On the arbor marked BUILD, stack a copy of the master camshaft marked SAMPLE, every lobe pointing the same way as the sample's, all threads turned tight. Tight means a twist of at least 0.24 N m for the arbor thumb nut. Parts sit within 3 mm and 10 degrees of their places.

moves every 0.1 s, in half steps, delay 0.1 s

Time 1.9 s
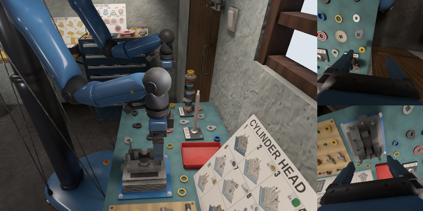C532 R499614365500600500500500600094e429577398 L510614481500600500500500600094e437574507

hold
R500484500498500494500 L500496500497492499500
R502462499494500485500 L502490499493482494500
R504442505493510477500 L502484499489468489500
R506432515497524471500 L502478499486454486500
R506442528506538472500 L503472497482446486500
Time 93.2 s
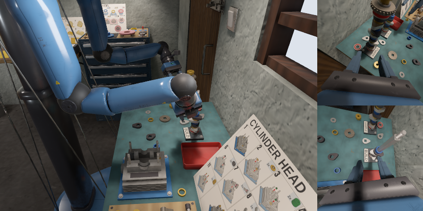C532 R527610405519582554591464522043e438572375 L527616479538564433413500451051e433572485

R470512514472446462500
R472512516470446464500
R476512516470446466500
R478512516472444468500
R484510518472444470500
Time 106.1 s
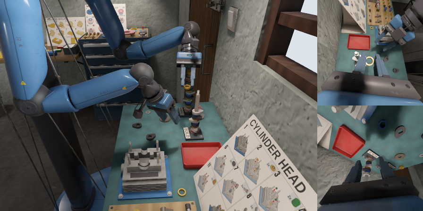C532 R511613399541589521428517567050e409570372 L530586419490575434401499514026e462566476

R494502484532556520500 L526508486
R496502486534556520500 L508514494
R500502486534556518500 L502506498
R504502486534554518500
R506502484534554520500
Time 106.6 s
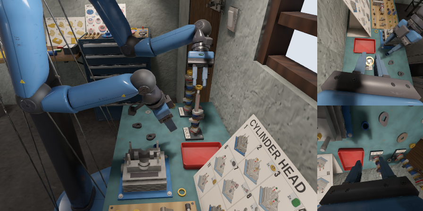C532 R511614395537588529473481594050e409570375 L538585415491574434401500514026e469563473

R508502484534554522500 L502500500
R506504484534554522500
R504502486532552524500
R504502486532552524500
R506502484534552526500
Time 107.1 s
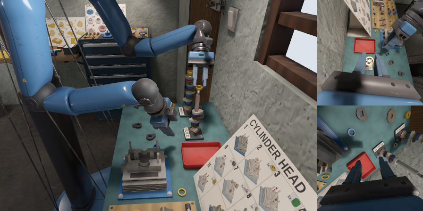C532 R512615391536585538528451583050e411571378 L538586415491574434401500514026e469563473

R506502484534552526500
R512502484534552528500 L500500500
R518502486536550528500
R522502486536548528500
R524502486536548528500
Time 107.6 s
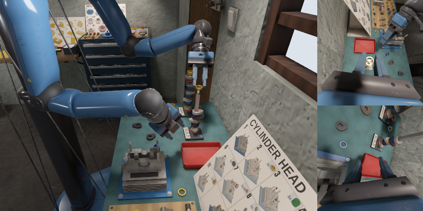C532 R515615387536580548573444539050e417571379 L538586415491575434401500513026e469563473

R526500484538548530500
R524500484538546532500
R524500484538544534500
R524502486536544534500 L500500500
R522502486534542534500
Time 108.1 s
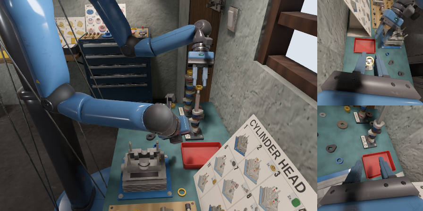C532 R522616383537572559592466484050e426572377 L538586415491575434401500513026e469563473

R520500486532536530500
R516500488526528524500
R510500494518518518500
R506498498508508508500
R500500500502502502500
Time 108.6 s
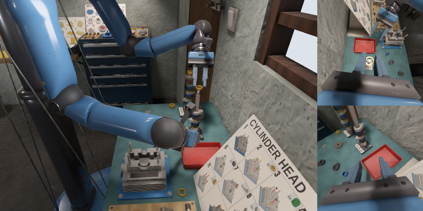C532 R527616379538565566587499451050e432572374 L538586415491575434401500514026e469563473

R498500500
hold
L500500500
L498510498
L496520496
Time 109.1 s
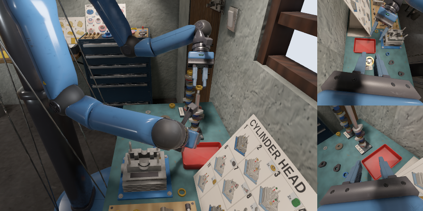C532 R527616379538564566587500450050e432572374 L538586415491574434401500514026e469563473

L498524498
L500526500
L500528500
L500532500
L498548500
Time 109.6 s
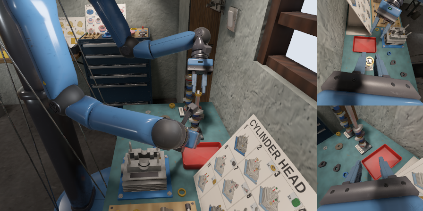C532 R527616379538564566587500450050e432572374 L538593414491574434401500514026e467563473

L498562500
L500562500
L500554500
L500540502
L500526502
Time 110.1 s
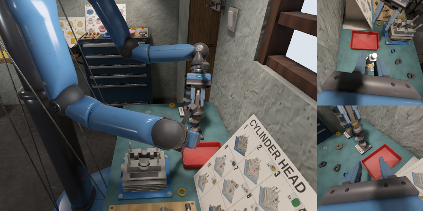C532 R527616379538564566587500450050e432572374 L538609414491574434401500514026e466564474

L500514500
hold
hold
L500500500500500500517
hold
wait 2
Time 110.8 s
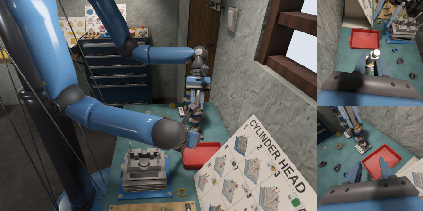C532 R527616379538564566587500450050e432572374 L538611414491574434401500514026e466564474

hold
hold
R500496500 L500496502
R500480500 L502486518
R500460500 L500476536502500498500
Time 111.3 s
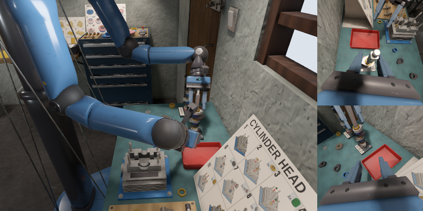C532 R527615379538564566587500450050e432572374 L538611415491574434401500514043e466564474

R498442502 L484464552508498492500
R498434502 L464458558516496482500
R498442502 L442460548524494472500
R498458500 L422464534532494466500
R498476500 L412464528536492464500
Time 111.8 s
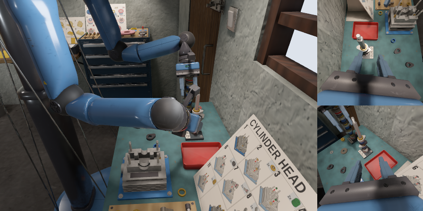C532 R527600380538565566587500450050e432572374 L529601428506583445402515511043e453569478

L408462528538490460500
L418462520526496474500
L434468504510506496500
L462482484490512518500
L490494468474516536500
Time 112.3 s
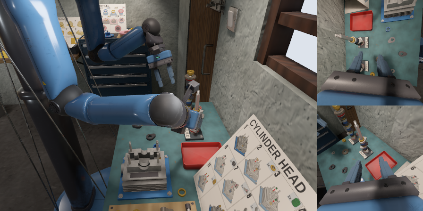C532 R526598380538564566587500450050e433572374 L508591432525590464406531514043e428572484

L506498462466520546500
R502500498 L508498462464520546500
L506526470472520536500
L504572480484520520500
L502596488492516508500
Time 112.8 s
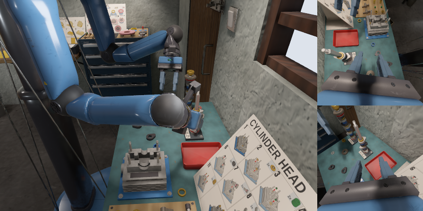C532 R527599379538564566587500450050e433572374 L509596423484578440404502527043e443571480

L502596494498512502500
L504578498502510500500
L504556498502508498500
L502532500
L500512500
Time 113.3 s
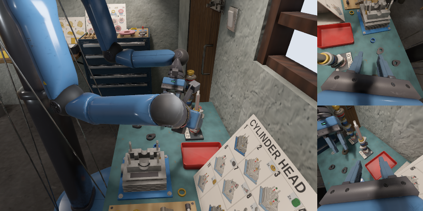C532 R527598379538564566587500450050e433572374 L510617422476577440407500537043e447570478

hold
hold
hold
B498497500
B493490500
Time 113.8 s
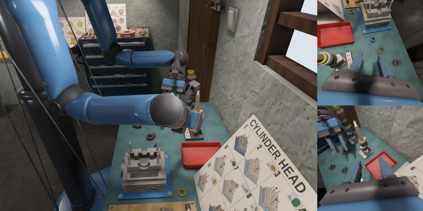C532 R527598379538564566587500450050e433572374 L510617422477577440407501537043e446571478

B487482500
B482475500
B478469499
B475466499
B475466500
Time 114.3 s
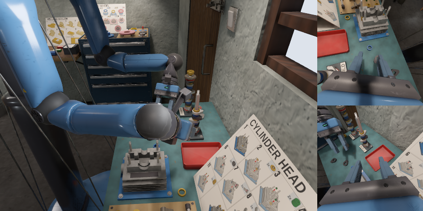C532 R518598367538564566587500450050e425572363 L501617409477577440407500537043e439571468

B477469500
B481473500
B485479500
B490487500
hold
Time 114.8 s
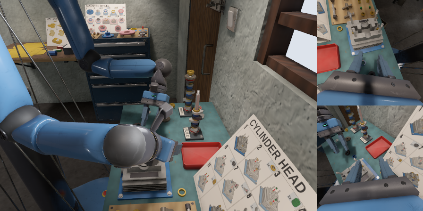C532 R507598351538564566587500450050e413572347 L490617394477577441407501537043e427571452

hold
hold
hold
hold
hold
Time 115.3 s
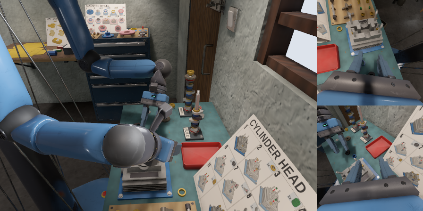C532 R507599352538565566587500450050e412572346 L490617394477577440407500537043e426571451

hold
hold
hold
L500502504500502500509
L498510516500512500500
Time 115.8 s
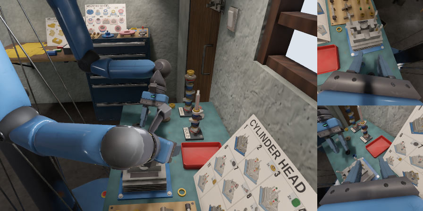C532 R506598351538564566587500450050e412572346 L489617394477577441407501537043e426571451

L496520530500522500500
L496534546500536502500
L496544558500546502500
L496550560496546504500
L496552552496538504500
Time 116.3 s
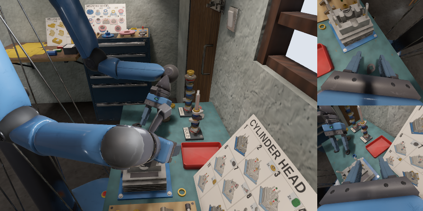C532 R506598351538564566587500450050e412572346 L488626405459576450422500563052e434569450

L496544532498524502500
L496534512
L498520502500502500500
L500508500
hold
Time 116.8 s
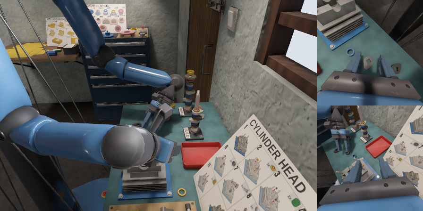C532 R506598351538564566587500450050e412572346 L488635411450574455433500574052e442566450

hold
L500500500
hold
L500502500
L498516498
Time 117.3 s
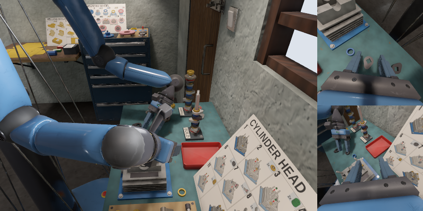C532 R507599352538564566587500450050e412572346 L488636411450574455433500574052e442566450

L498530498
L498536500
L500532500
L500518500
hold
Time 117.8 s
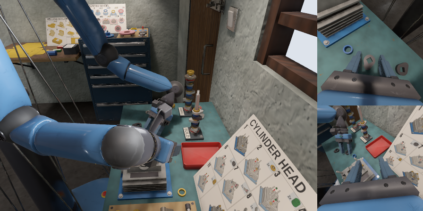C532 R507599351538564566587500450050e412572346 L487643410450574455433500574052e446564449

hold
L500498500502500498460
L500500500500500500460
L500500500500500500460
hold
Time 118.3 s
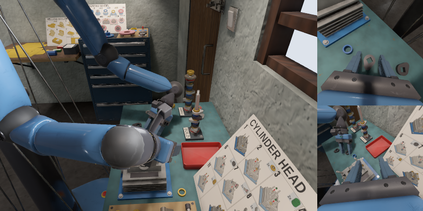C532 R506598351538564566587500450050e412572346 L487644411450574455433500574052e446564449

L500500500500500500460
L498500500500500500465
L498496500
L500476500
L502452500502498500500
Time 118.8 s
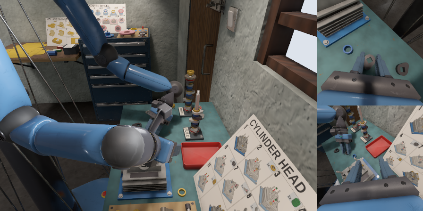C532 R507599351538564566587500450050e412572346 L487643411451575455433500574033e445564449

L510430502510484498500
L516414502518468496500
L524410504522452492500
L528416504522444492500
L532416504520440492500
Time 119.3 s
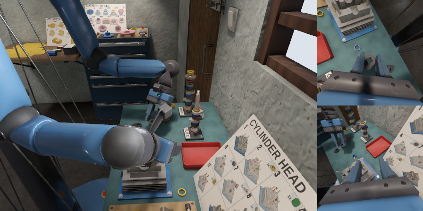C532 R506598351538564566587500450050e412572346 L492622411468583455415495552033e434569451

L534416504518436492500
L536416506512436490500
L540420506508436490500
L556432506502434490500
L572446506498436488500
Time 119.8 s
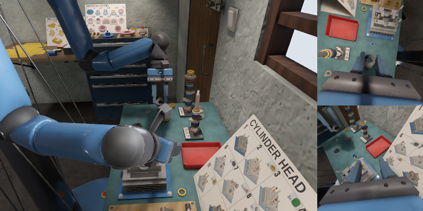C532 R507598351538564566587500450050e412572346 L502600413502590457400499494033e426571452

L584454508494436488500
L592456508490436488500
L594458508484438486500
L592460508480440486500
L584460508478444486500
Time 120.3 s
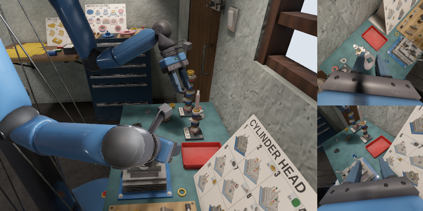C532 R507599351538564566587500450050e412572346 L526587415537584460422505438033e431570452

L572468508478452488500
L548494506484470490500
L522516502492486494500
L506518500498494498500
L502510500
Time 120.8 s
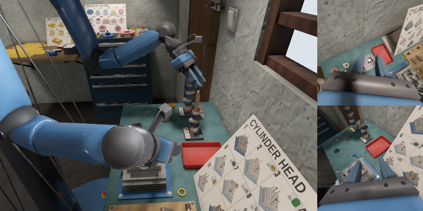C532 R507599351538564566587500450050e412572346 L540585416556574463445500417033e434569451

L500504500500500500500
L500500500
hold
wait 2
L500512498500498500500
L500524496
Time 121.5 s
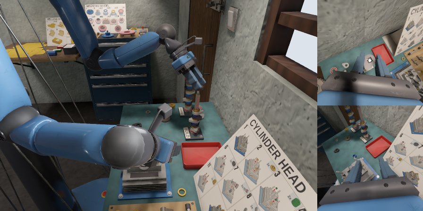C532 R507599351538564566587500450050e412572346 L540586416556574463445500416033e433569451

L498530498
L498530500
L498538500
L500548500
L500562500
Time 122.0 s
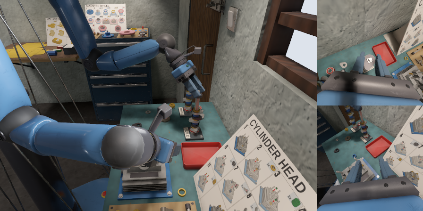C532 R506598351538564566587500450050e412572346 L540595416556574464446500416033e431570451

L500566500
L500554500
L500536500
L500518500
hold
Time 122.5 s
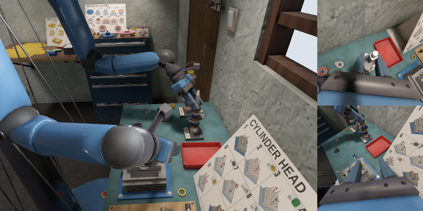C532 R506598351538564566587500450050e412572346 L540609416556574464446500416033e429570452

hold
hold
R500500500500500500495 L500502500500500500518
hold
hold
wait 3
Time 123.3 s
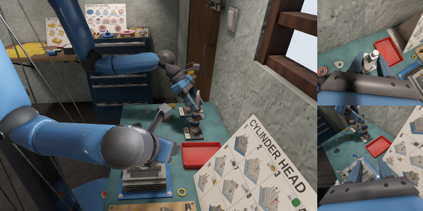C532 R506599351538564566587500450045e412572346 L540610416556574464446500416050e429570452

R498498508496496498500 L492492506
R496496522490488494500 L478482514
R492494538482480490500 L460478530
R488490554476470486500 L444480548
R484498568470460484500 L436494564
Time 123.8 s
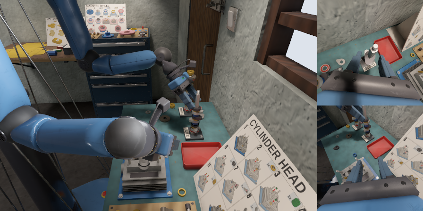C532 R506598356535568564590493458045e411572347 L536607419556574464446500416051e424571453

R482514576468454486500 L436514576
R482530580470452490500 L440530582
R484542578472450494500 L442536582
R482556576472448500500 L444534580
R480566574472448504500 L448530572
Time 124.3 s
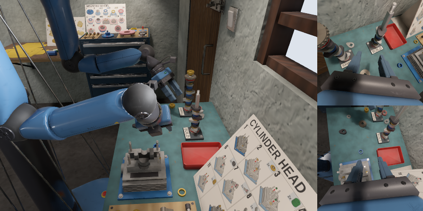C532 R501603377518582555597476504045e413572348 L518611439556574463446500416051e406572455

R482574570472450510500 L458526558
R482584564474452516500 L468520542
R482584554478458516500 L482512526
R486578542484466516500 L494504512
R492564526490478512500
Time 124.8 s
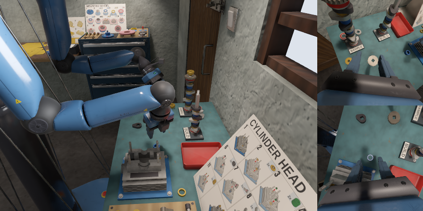C532 R496625395488593534585493552045e427570353 L508617454556574463446500416051e398572452

R496546512 L500500498
R498526502498498500500
R498512500
L498498500
R500502500
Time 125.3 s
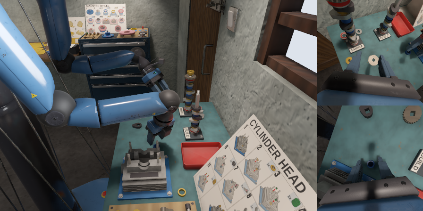C532 R495636399479594527579500561045e433569356 L508617454556574464446500416051e398572452

hold
hold
hold
R500516500
R500532500
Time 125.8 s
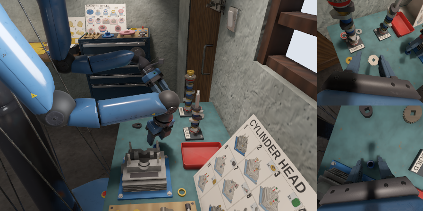C532 R495637399479594527580500561045e433569356 L508617454556574464446500416051e398572452

R500536500
R500530500
R500518500
hold
hold
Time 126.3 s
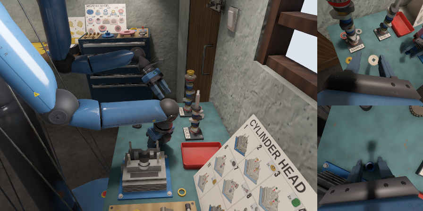C532 R495645399479594527580500561045e434568357 L508617454556574464446500416051e398572452

hold
hold
R500500500500500500460
R500500500500500500460
R500498500500500500460
hold
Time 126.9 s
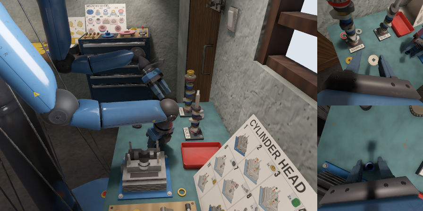C532 R495645399479594527580500561038e434568357 L508617454556574464446500416051e398572452

R500500500500500500469
hold
R500496500
R500476500
R500452500
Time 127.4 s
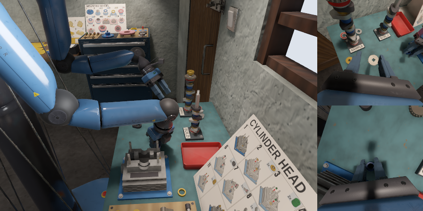C532 R495643399479594527580500561025e434568357 L508617454556574464446500416051e398572452

R500422500
R502400502500502502500
R520392510500508502500
R540392520500514500500
R558398530498518500500
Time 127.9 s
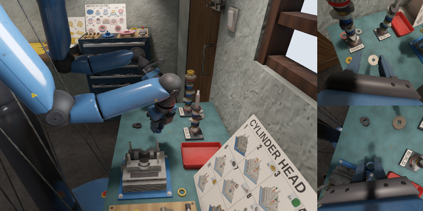C532 R498619400481594528582500557025e433569356 L508617454556574464446500416051e398572452

R568402536498522500500
R574406538500524500500
R576412538500526500500
R582422542500530500500
R590434544502532500500
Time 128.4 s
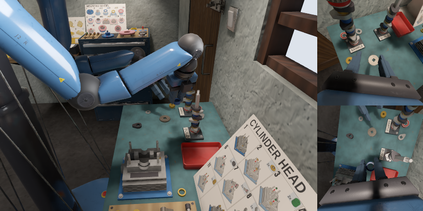C532 R518594410488594530593500537025e451561364 L508617454556574464446500416051e398572452

R590448546502532500500
R582464542502528498500
R556490528502520498500
R528512514502510498500
R510516504500504498500
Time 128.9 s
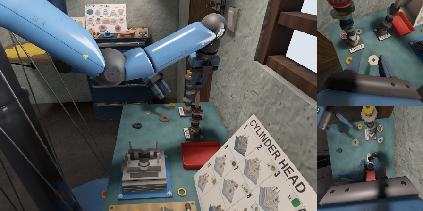C532 R538585420495594534599501514025e468547371 L508617454556574464446500416051e398572452

R504508500
hold
R500502500
hold
hold
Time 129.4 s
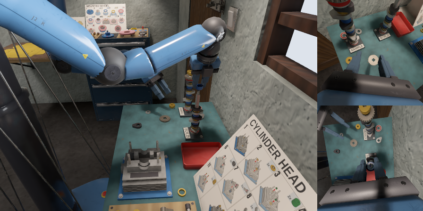C532 R538587420496594534599500513025e468546371 L508617454556574464446500416051e398572452

hold
hold
R498510496
R496520494
R496526496
R498530498
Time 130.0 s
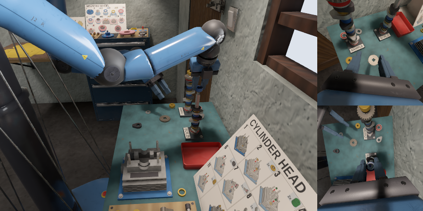C532 R538589420496594534599500513025e467547371 L508617454556574464446500416051e398572452

R500536500
R500540500
R500552500
R500560500
R500548500
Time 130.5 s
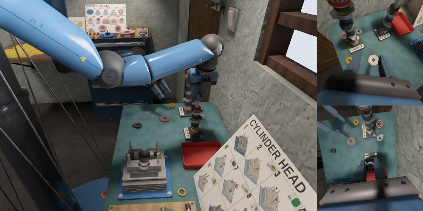C532 R538600420495594534599500513025e466548370 L508617454556574464446500416051e398572452

R500530500
R498514500
hold
hold
R500500500500500500518
